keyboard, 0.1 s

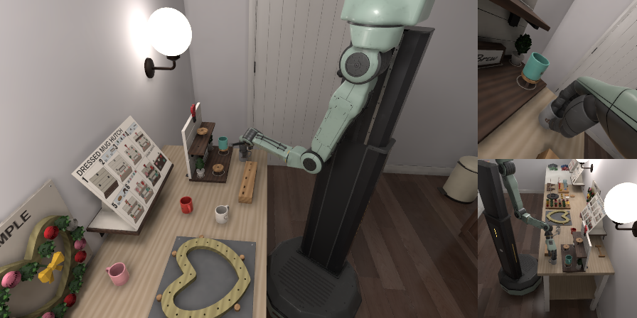R 24 837 1229, -1 99 17, -8 -17 98, 7, tips 20 42 149, 31 69 150, 8 68 150, -13 48 79. Base. Camera 896, 0 58 81, 100 1 0

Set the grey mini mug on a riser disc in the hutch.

> x3
